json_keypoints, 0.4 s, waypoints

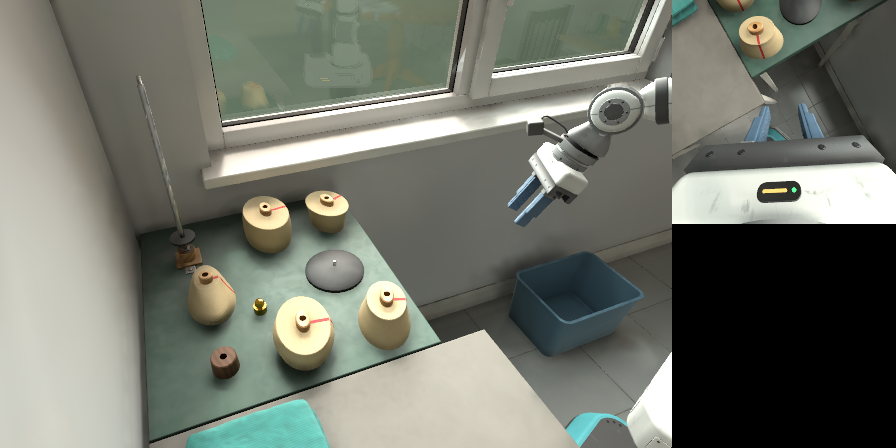R 480 205 247, 29 31 -91, 73 -69 0, 40. Base. Camera 200 884 721, 61 -51 -61, -64 -77 0
{"arm": {"points": [445.3, 168.4, 356.1, 458.3, 226.1, 247.4, 502.3, 184.8, 247.5]}, "base": [0.0, 0.0, 0.000]}

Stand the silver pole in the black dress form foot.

{"arm": {"points": [445.1, 168.5, 356.3, 458.1, 226.2, 247.6, 502.0, 184.9, 247.7]}, "base": [86.0, 0.0, 0.000]}
